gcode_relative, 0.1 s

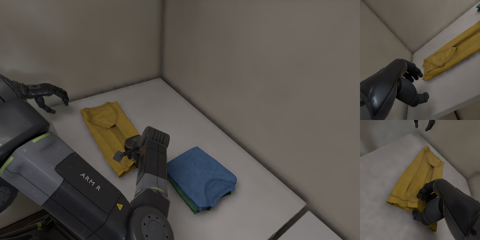R 332 -225 16, 2 4 -100, 38 92 5, 33, tips 15 25 123, 21 72 125, 4 73 125, -12 71 122, -28 73 109. L 331 170 74, 36 -15 -92, -86 34 -39, 42, tips 15 -18 124, 21 -75 126, 4 -76 125, -12 -76 122, -28 -78 110. Base. Camera -78 -619 682, 68 37 -64, 54 -84 8

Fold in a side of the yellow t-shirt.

T1 G91 G1 X0.0 Y0.0 Z0.0 A0.0 B0.0 C0.0 S27.0
T1 M100 (ring) 0.0 -1.6 0.0
T1 M100 (little) 0.0 -1.5 0.0
T2 G91 G1 X0.0 Y0.0 Z0.0 A0.0 B0.0 C0.0 S42.7
